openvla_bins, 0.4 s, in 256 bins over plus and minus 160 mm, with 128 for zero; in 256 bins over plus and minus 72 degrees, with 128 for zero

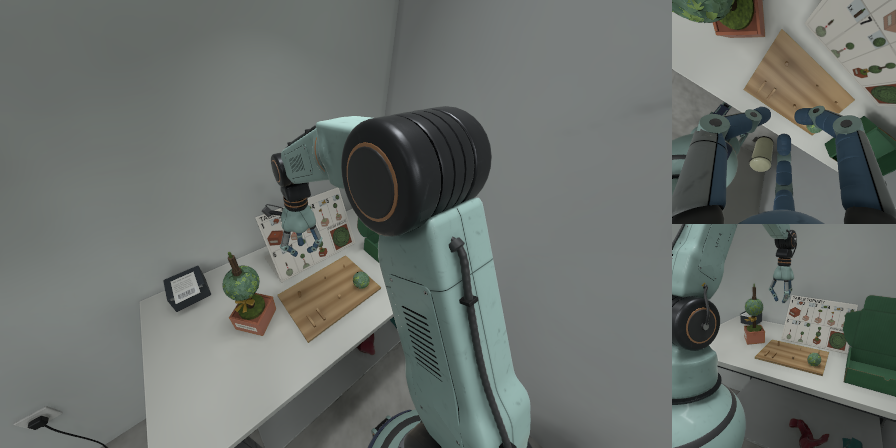R -100 70 661, 0 79 62, 69 -45 57, 31, tips 0 -26 145, 19 11 145, -20 12 144. Base. Camera 747, 0 -79 -62

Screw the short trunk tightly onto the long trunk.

55 110 80 129 108 112 82 128 128 127 128 128 128 128 128 128 128 128 128
